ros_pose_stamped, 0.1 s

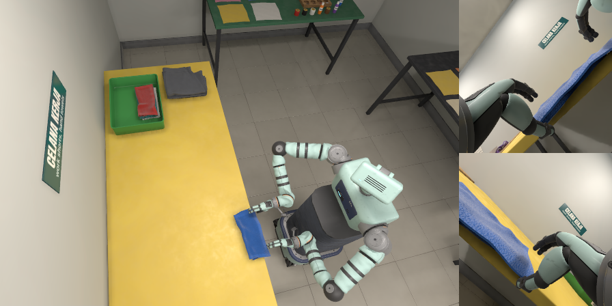R 552 -94 30, 64 0 -77, 77 0 64, 60, tips 13 3 104, 18 76 105, 3 76 105. L 509 108 20, 81 0 -59, -59 0 -81, 60, tips 13 -3 105, 17 -75 105, 3 -76 105. Base. Camera 930 306 1532, -19 -46 -87, -97 23 9
right_pose: {position: {x: 0.5522, y: -0.0937, z: 0.0296}, orientation: {x: 0.665, y: 0.666, z: 0.239, w: 0.239}}
right_gripper: {position: 0.0602}
right_thumb: {thumb_x: 0.0130, thumb_y: 0.0029, thumb_z: 0.1042}
right_index: {index_x: 0.0179, index_y: 0.0756, index_z: 0.1051}
right_middle: {middle_x: 0.0033, middle_y: 0.0758, middle_z: 0.1050}
left_pose: {position: {x: 0.5087, y: 0.1079, z: 0.0196}, orientation: {x: -0.630, y: 0.630, z: -0.320, w: 0.321}}
left_gripper: {position: 0.0599}
left_thumb: {thumb_x: 0.0127, thumb_y: -0.0031, thumb_z: 0.1045}
left_index: {index_x: 0.0175, index_y: -0.0754, index_z: 0.1050}
left_middle: {middle_x: 0.0033, middle_y: -0.0758, middle_z: 0.1050}
base: {forward: 0.0000, left: 0.0000, turn_left: 0.000}

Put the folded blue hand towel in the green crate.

right_pose: {position: {x: 0.5567, y: -0.0938, z: 0.0264}, orientation: {x: 0.664, y: 0.665, z: 0.242, w: 0.243}}
right_thumb: {thumb_x: 0.0132, thumb_y: 0.0027, thumb_z: 0.1042}
right_index: {index_x: 0.0182, index_y: 0.0752, index_z: 0.1048}
right_middle: {middle_x: 0.0033, middle_y: 0.0760, middle_z: 0.1050}
left_pose: {position: {x: 0.5107, y: 0.1075, z: 0.0152}, orientation: {x: -0.629, y: 0.626, z: -0.328, w: 0.324}}
left_gripper: {position: 0.0602}
left_thumb: {thumb_x: 0.0127, thumb_y: -0.0029, thumb_z: 0.1045}
left_index: {index_x: 0.0174, index_y: -0.0756, index_z: 0.1050}
left_middle: {middle_x: 0.0034, middle_y: -0.0759, middle_z: 0.1051}
base: {forward: 0.0000, left: 0.0002, turn_left: 0.000}
